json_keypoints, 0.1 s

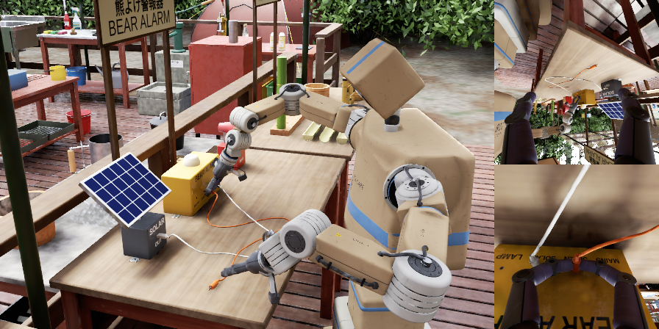R 523 -426 49, 45 -15 -88, 32 95 1, 6, tips 0 -12 130, 0 11 131. L 377 252 161, 16 -76 -63, 98 21 0, 126, tips 0 75 146, 0 -74 147. Base. Camera 416 1303 811, -1 -93 -35, -100 2 -1
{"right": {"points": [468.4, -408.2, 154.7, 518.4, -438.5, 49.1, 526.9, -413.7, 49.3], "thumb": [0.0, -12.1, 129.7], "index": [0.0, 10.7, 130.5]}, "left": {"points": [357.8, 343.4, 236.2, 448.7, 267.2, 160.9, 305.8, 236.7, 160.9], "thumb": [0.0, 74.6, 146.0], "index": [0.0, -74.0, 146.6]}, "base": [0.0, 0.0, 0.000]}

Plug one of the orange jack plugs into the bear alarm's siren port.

{"right": {"points": [474.9, -410.0, 155.6, 525.9, -437.3, 50.0, 532.4, -418.4, 50.1], "thumb": [0.0, 8.8, 113.6], "index": [0.0, -19.4, 104.5]}, "left": {"points": [357.8, 343.3, 236.1, 448.7, 267.1, 160.9, 305.8, 236.7, 160.9]}, "base": [0.1, 0.0, 0.000]}
